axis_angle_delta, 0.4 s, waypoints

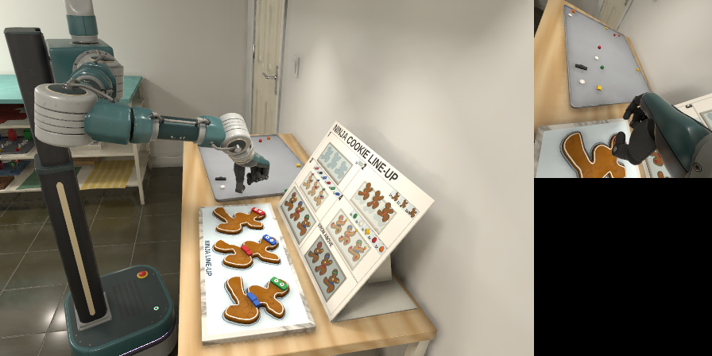R 339 -463 84, 0 0 -100, 83 55 0, 14, tips 17 27 106, 18 67 108, 7 44 74, -10 40 66, -22 39 59. Base. Camera -67 -1187 554, 48 74 -46, 85 -52 5

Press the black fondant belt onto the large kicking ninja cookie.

position: 1.0 10.5 -0.5; rotation: 0.03 0.03 1.00 14.5; gripper: 1.4; thumb: 0.0 0.0 0.0; index: 0.0 0.0 0.0; middle: 0.0 0.0 0.1; ring: 0.0 0.0 0.0; little: 0.0 0.0 0.0
base: 0.0 0.0 0.0
